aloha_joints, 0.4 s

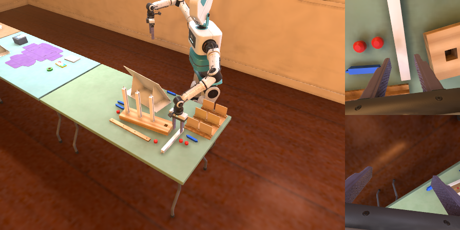R joints -26 123 30 97 -61 86 -158, 429 -401 364, 0 0 -100, 0 100 0, 128. L joints 78 78 -106 68 99 -63 -147, 394 611 70, 0 0 -100, 70 -71 1, 50. Torso joints 397. Base. Camera 694 1839 1334, -15 -73 -66, -98 20 1
[1.363, 1.356, -1.848, 1.189, 1.723, -1.106, -2.558, 0.39, -0.460, 2.148, 0.524, 1.691, -1.066, 1.504, -2.760, 1.00, 0.397, 0.000, 0.000, 0.000]

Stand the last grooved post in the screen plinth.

[1.239, 1.268, -1.855, 1.079, 1.784, -0.999, -2.598, 0.39, -0.460, 2.148, 0.523, 1.691, -1.066, 1.505, -2.760, 1.00, 0.397, 0.000, 0.000, 0.000]
